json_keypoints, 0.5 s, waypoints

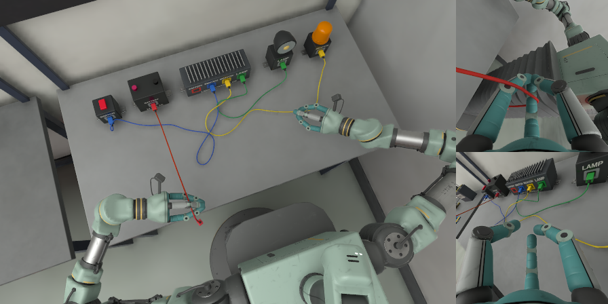R 491 -241 140, 68 59 -44, 1 -60 -80, 20, tips 0 -31 147, 10 6 146, -10 5 146. L 292 186 235, -24 -94 -26, -6 -25 97, 0, tips 0 5 147, 5 -4 149, -5 -4 149. Base. Camera 200 146 1129, 23 -10 -97, -32 -95 2
{"right": {"points": [409.1, -311.5, 192.0, 490.6, -228.9, 155.6, 490.9, -252.9, 123.7], "thumb": [0.0, -30.6, 146.7], "index": [10.3, 5.6, 146.3], "middle": [-10.3, 5.4, 146.4]}, "left": {"points": [319.9, 298.7, 265.3, 290.9, 183.7, 244.4, 292.2, 188.6, 225.0], "thumb": [0.0, 4.5, 147.0], "index": [5.2, -3.8, 149.1], "middle": [-4.7, -4.0, 149.2]}, "base": [0.0, 0.0, 0.000]}

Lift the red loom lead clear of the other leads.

{"right": {"points": [408.8, -311.6, 192.1, 490.3, -228.8, 155.9, 490.7, -253.0, 123.7], "index": [10.4, 5.7, 146.2], "middle": [-10.3, 5.5, 146.3]}, "left": {"points": [319.6, 298.7, 265.8, 289.3, 178.1, 266.7, 293.5, 194.3, 203.4], "thumb": [0.0, -22.0, 128.0], "index": [-30.1, 18.0, 115.4], "middle": [30.5, 17.9, 115.6]}}
